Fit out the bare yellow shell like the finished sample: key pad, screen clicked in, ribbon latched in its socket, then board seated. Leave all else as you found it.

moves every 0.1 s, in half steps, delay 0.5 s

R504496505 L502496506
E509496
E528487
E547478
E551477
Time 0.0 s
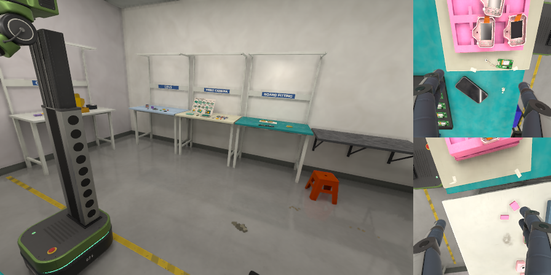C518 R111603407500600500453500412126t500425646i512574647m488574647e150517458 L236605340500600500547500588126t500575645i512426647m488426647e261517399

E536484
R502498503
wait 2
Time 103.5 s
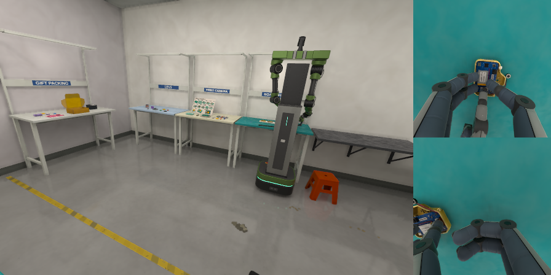C518 R834639849489599501594511469040t500422644i512478597m488478597e814546779 L808632854499600500511500599013t500516645i512486646m488486646e727545826

R516490496
R514494497499500498500
hold
hold
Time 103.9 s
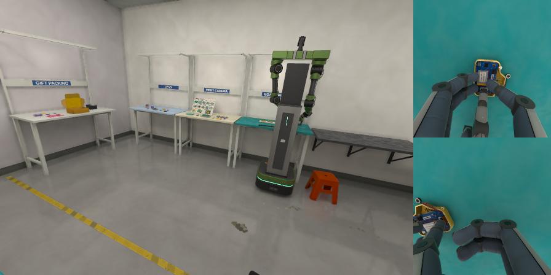C518 R834637849488599501594512469037t500425645i512478597m488478597e813546778 L808632854499600500511500599013t500516645i512486646m488486646e727545826

hold
hold
R499492498t500519501i500537542m500537542 L499492498t500509500i500491500m500491500
R499484498t500510500i500581550m500581550 L499486498t500517500i500482500m500482500
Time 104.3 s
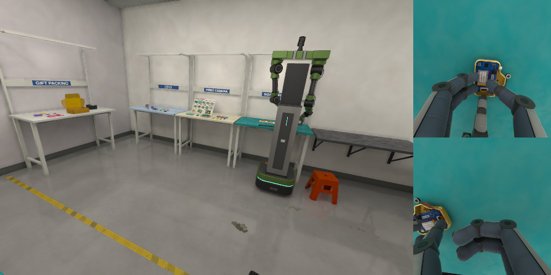C518 R836636848489599501594511469037t500425645i512478597m488478597e813546778 L808632854499600500511500599013t500516645i512486646m488486646e727545826

R504470494500500496500t500500499i500589541m500589541 L499472498t500517500i500482500m500482500
R511456491500500494500t500488499i500569513m500569513 L497460499
R522444485499500487500t500491500i500535498m500535498 L497452499
R531442481498500486500t500495500 L497452499
R529452480498500486500 L498460501
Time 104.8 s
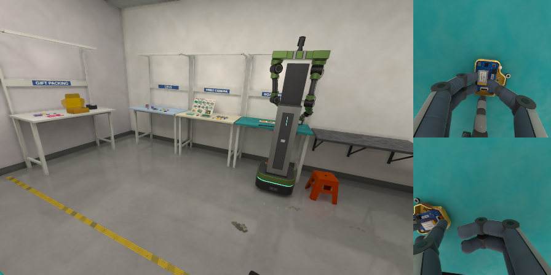C518 R837635848489599501594511469038t500434647i512488620m488488620e813546778 L808632854499600500511500599020t500519645i512483647m488482646e727545826

R522464485497500488500 L498472501
R511480491 L500484500
hold
R501496497 L499498498
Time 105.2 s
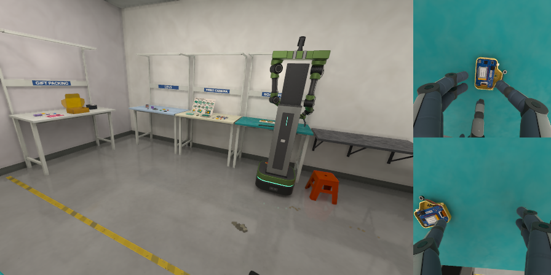C518 R840627846495600501595505468126t500426646i512572647m488572647e810546774 L808624854499600500511500599050t500534645i512467647m488467646e724546825

R499498498
hold
hold
hold
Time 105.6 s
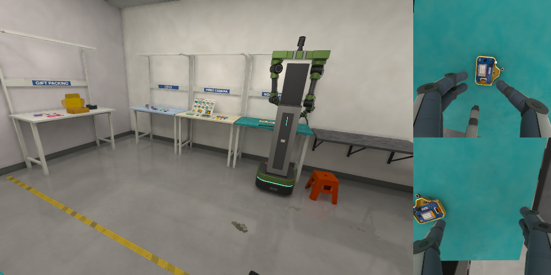C518 R843622844500600500595500468126t500425645i512574647m488574647e809546773 L808621854499600500511500599050t500534645i512467647m488467646e723546825

hold
hold
hold
hold
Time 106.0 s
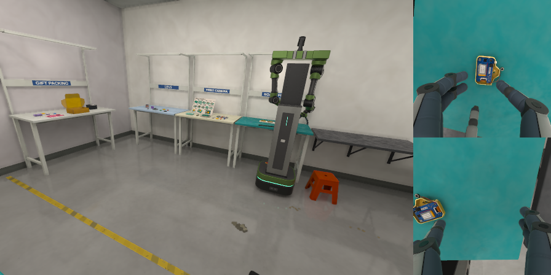C518 R844622844500600500595500468126t500425645i512574647m488574647e809546773 L808621854499600500511500599050t500534645i512467647m488467646e723546825

hold
hold
hold
hold
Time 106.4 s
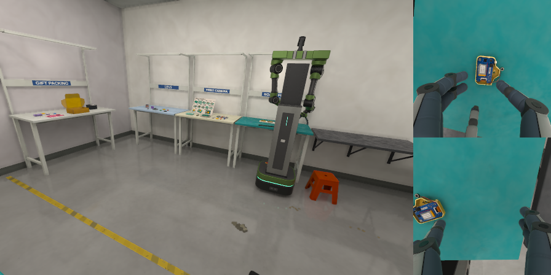C518 R844622844500600500595500468126t500425645i512574647m488574647e809546773 L808621854499600500511500599050t500534645i512467647m488467646e723546825

done
